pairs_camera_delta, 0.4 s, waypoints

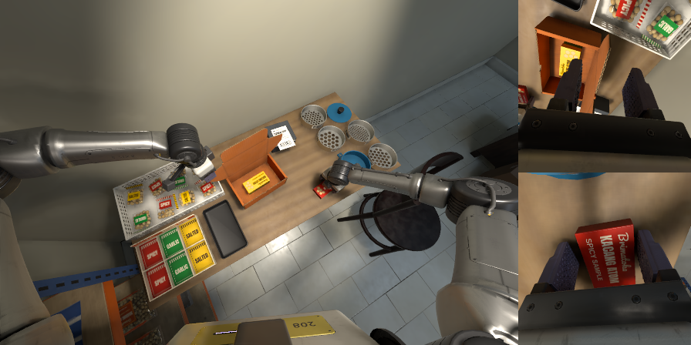R 320 47 818, 14 27 95, 59 75 -30, 71. L -178 -5 592, 0 36 93, -66 -70 28, 50. Base. Head -5 69. Camera 796, 0 -37 -93

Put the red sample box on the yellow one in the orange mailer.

R: position x=+0 y=+0 z=+0 rotation rx=+0.1 ry=+0.0 rz=+0.0 grip=-4 | L: position x=+0 y=+0 z=+0 | base forward=+0 left=+0 turn_left=+0.0
